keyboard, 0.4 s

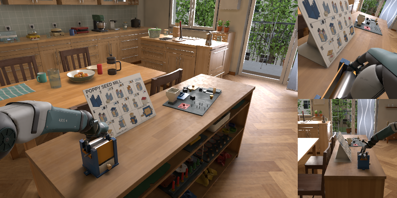R -231 543 759, -34 90 27, 65 2 76, 47, tips 17 5 125, 15 90 125, 6 45 63. Base. Camera 1474, 0 42 91, 100 -1 0

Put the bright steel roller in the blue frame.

> f1 w1 z4 thumb 3 -9 0 index -1 11 0 middle 0 0 -2
